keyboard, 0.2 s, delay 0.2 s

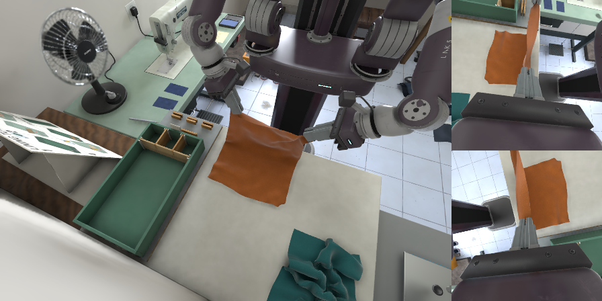R 14 472 447, 38 91 -19, -46 0 -89, 2. L 203 472 350, -63 71 33, 46 0 89, 2. Base. Camera 657, -3 84 54, 100 4 0

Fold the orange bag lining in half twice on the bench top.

R> r1 w1 z2 L> r1 w1 z3
